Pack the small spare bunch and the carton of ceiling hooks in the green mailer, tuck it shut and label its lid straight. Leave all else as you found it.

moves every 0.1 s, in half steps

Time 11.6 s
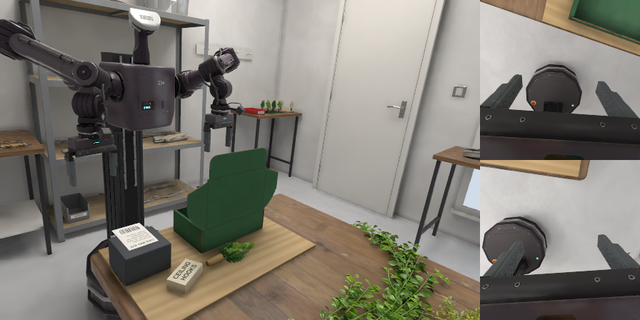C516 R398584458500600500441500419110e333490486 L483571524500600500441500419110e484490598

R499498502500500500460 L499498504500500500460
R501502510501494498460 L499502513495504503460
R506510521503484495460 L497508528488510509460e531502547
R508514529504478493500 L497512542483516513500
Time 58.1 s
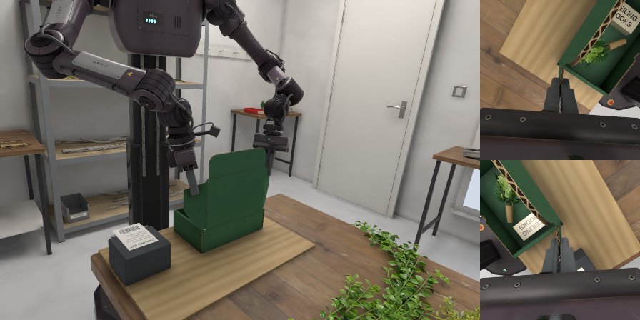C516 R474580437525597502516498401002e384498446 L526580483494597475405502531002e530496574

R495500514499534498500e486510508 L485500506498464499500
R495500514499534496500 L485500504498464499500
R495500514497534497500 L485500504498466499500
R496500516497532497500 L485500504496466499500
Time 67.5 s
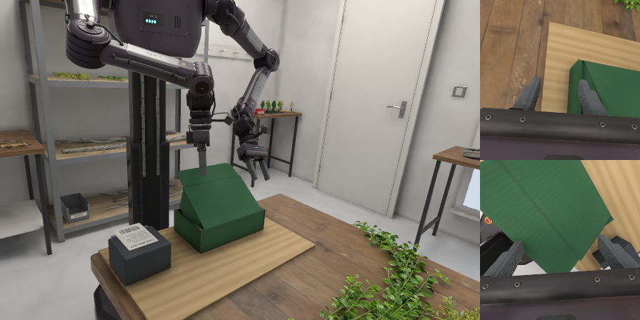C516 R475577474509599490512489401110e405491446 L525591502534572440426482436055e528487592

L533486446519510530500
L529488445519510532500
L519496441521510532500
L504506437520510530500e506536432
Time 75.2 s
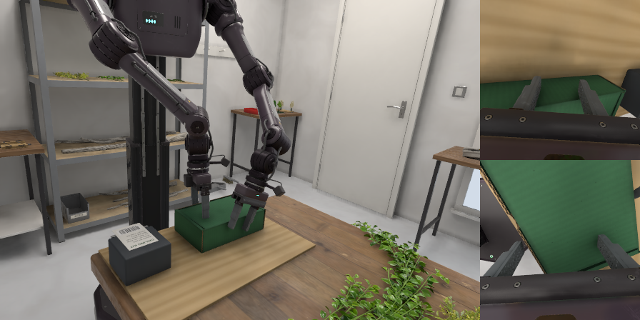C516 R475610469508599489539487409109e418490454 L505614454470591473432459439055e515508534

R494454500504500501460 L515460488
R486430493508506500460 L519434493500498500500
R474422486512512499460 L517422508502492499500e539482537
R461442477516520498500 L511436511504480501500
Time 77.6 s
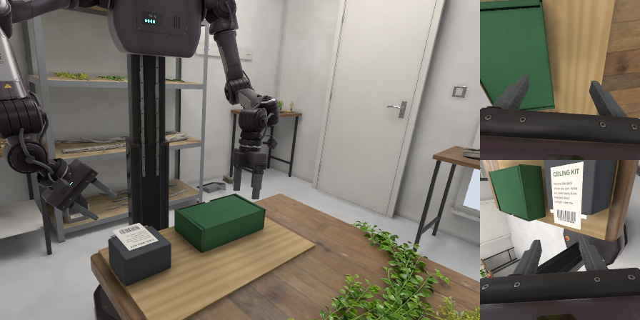C516 R418589425552572547448570451055e355481438 L509587457498599484555488418090e497519548

R495540495 L498492507508466500500e448512493
R503524503 L500494506509466502500e455508494
R502506506 L498494507507464502500
L496492507506464500500e474502495
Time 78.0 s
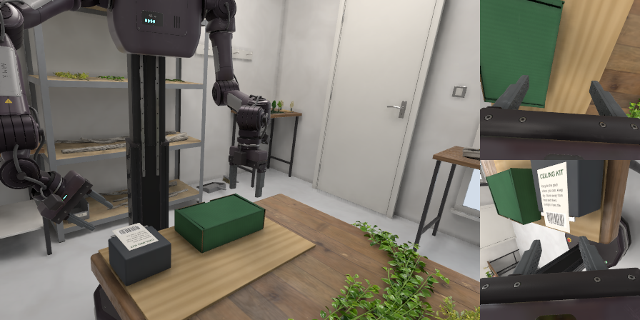C516 R417595424553570547448571453055e360485438 L508586458500600490576494435090e486521547

R501498502 L498492507508466500500e476502494
R501498502500502500500 L497492505508466500500e481502491
L498494507509466502500e487500491
L498494507509466502500
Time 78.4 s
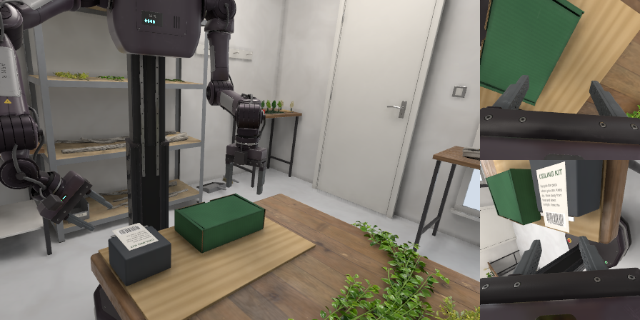C516 R417595424553570547447571453055e359485438 L508584459501600497590498457090e481522547

L498492507508464500500
L496492507508464500500
L495492505507466502500
L495494505507466502500
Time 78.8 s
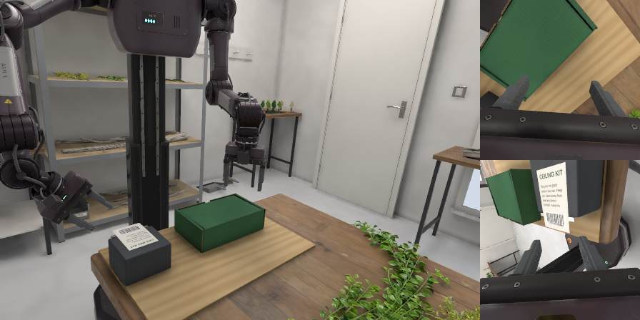C516 R417595424553570547447571453055e359485438 L507583460500600503598501480090e480521545

L498494507509466502500
L496492507509466502500
L496492507508464500500e509496481
L496492507508464500500e515496477
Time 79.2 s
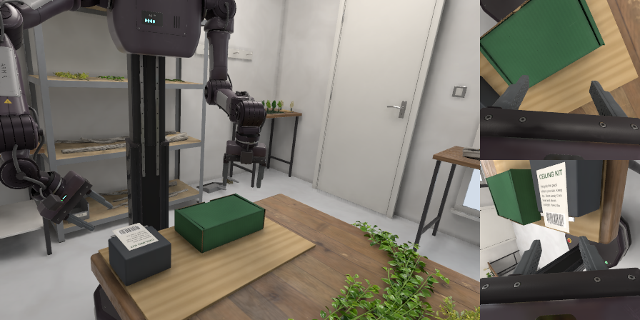C516 R417595424553570547447571453055e359485438 L506582461496599510600503510090e480521542

L496492507509462502500e514494474
L496494507509464502500e512494474
L495492505509464502500
L496492507509464502500
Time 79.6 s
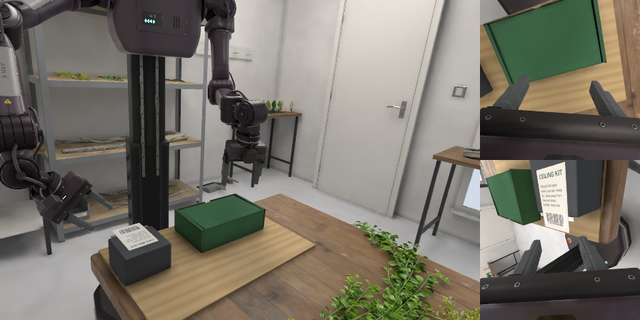C516 R417595424553570547447571453055e359485438 L504580462491599515593503538090e483520538

L496492507508464500500e512492476
L496494507508466500500e514490474
L497492505507468502500
L497494505505480503500
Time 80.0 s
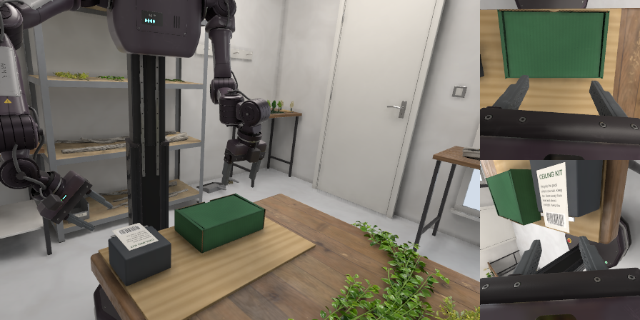C516 R417595424553570547447571453055e359485438 L503579463486597518579500561090e485519534

L499498502
hold
hold
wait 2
L501498504
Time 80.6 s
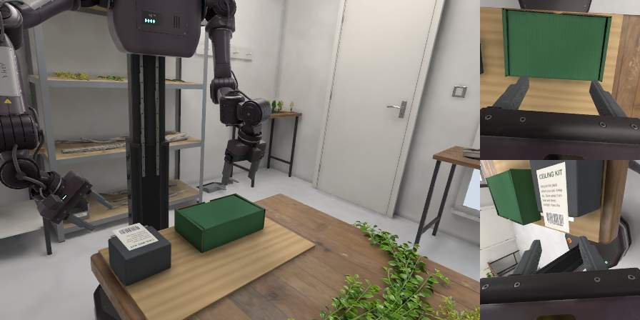C516 R417595424553570547447571453055e359485438 L503579462485597518578500563090e485519534

R503496503 L502498506
hold
hold
hold
R509512512500500500497
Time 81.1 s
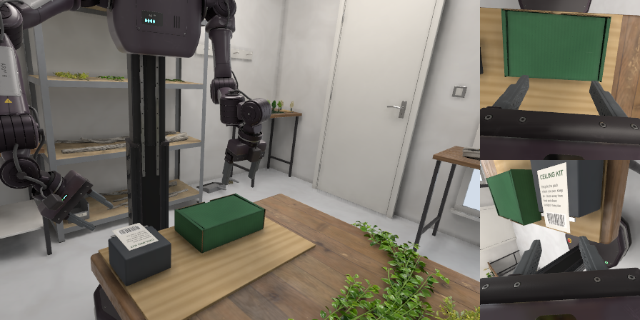C516 R418595424553570547447571453055e359485438 L503578463485597518578500563090e485519534

R520524521
R526530526
R526530526
R525528522
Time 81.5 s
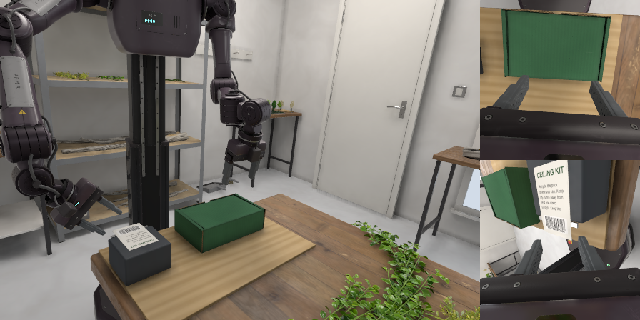C516 R423601428553570547447571453052e364489440 L503578463485597518578500563090e485519534

R520524520
R515518517
R512514513498500501460
R506504507498500501460
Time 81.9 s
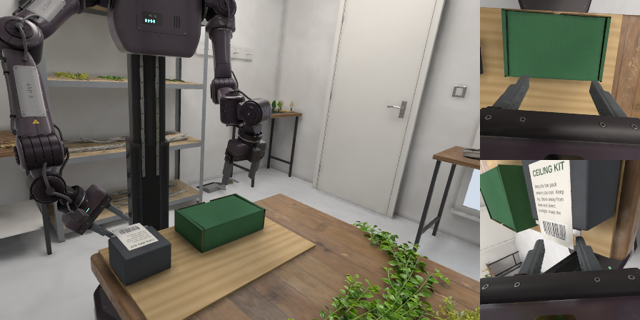C516 R426606432553571547447571453038e368493442 L503578463485597518578500563090e485519534

R501496502500500500461
R503492505
R503492505
hold
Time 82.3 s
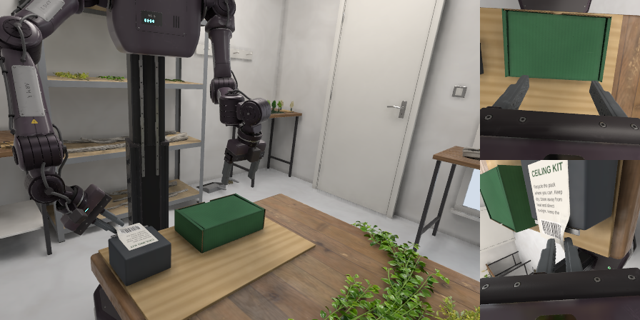C516 R425606431553571547447571453007e367493442 L503578463485597518578500563090e485519534

hold
R501496504
hold
hold
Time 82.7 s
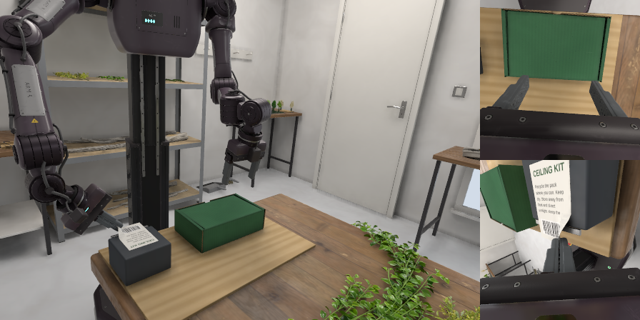C516 R425605431553571547447571453000e367492442 L503579463485597518578500563090e485519534

hold
hold
hold
R501488502505500505500
R502476501511500511500
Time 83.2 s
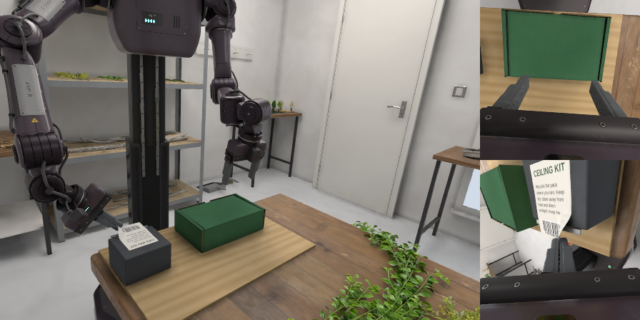C516 R425604431552570548446571454000e368492441 L503578463485597518578500563090e485519534

R502472501514500513500
R502472501514500513500
R506470498514500513500e533484485
R507466496513500511500e533482485
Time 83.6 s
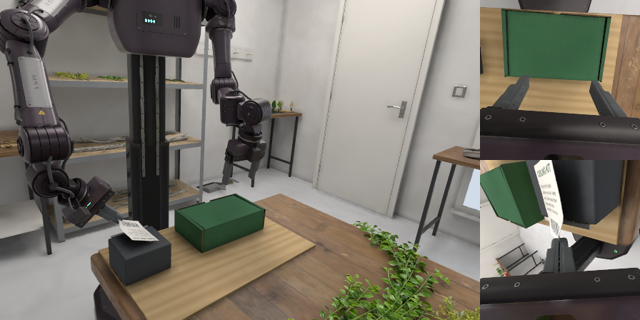C516 R426598430545570556439570462000e373489438 L503579463485597518578500563090e485519534

R507462494511500510500e528484488
R510458491506500507500e520482488
R514456490e507478488
R519458495e497478488
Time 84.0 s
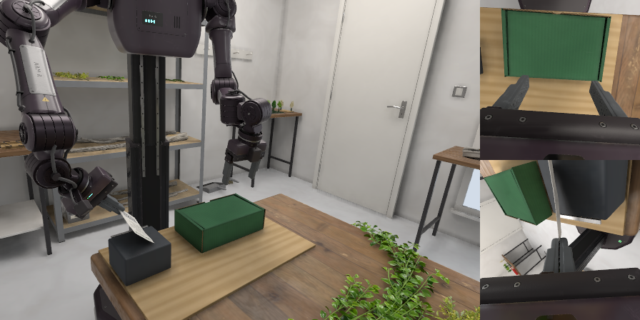C516 R429590427541569559436568465000e375484435 L503578463485597518578500563090e485519534

R535470522499500496500
R552486548496500493500
R564496568495500491500
R570498574495502489500
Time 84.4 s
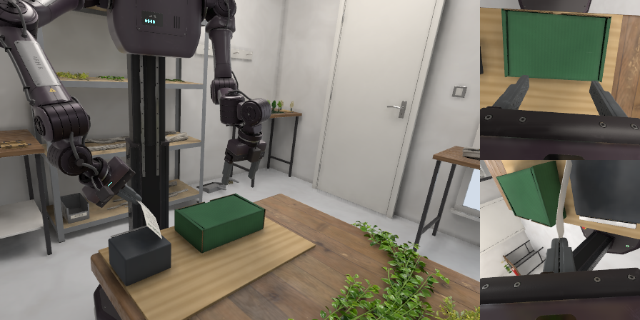C516 R437586434544568558438570464000e369484436 L503578463485597518578500563090e485519534

R573500578493502489500
R573502578493502489500
R572502576493502489500e508522514
R570500576493502489500
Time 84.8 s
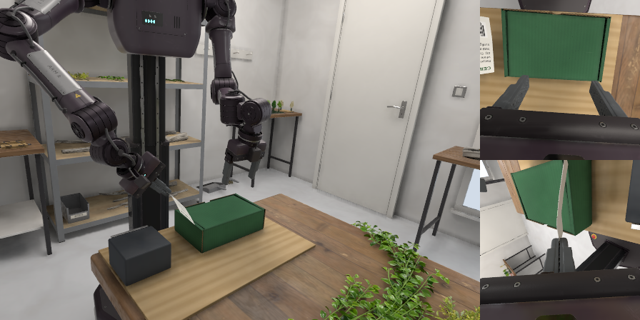C516 R455587453551567554444573461000e368489439 L503578463485597518578500563090e485519534

R570500576493502489500
R571502578494500491500
R570502576494500491500
R570502574495502489500
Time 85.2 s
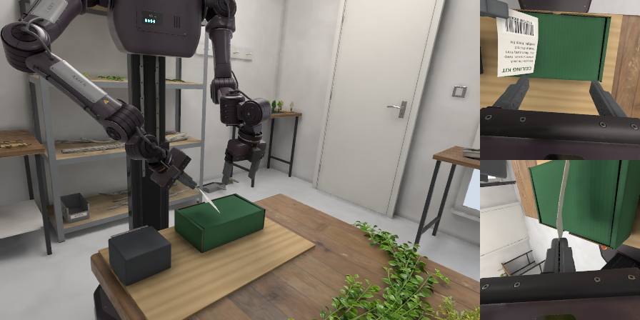C516 R471588470556566551449575458000e372496444 L503578463485597518578500563090e485519534

R561500564495502491500e532524518
R545500550494502493500e528514511
R524500527e517508508
R505500511499500498500
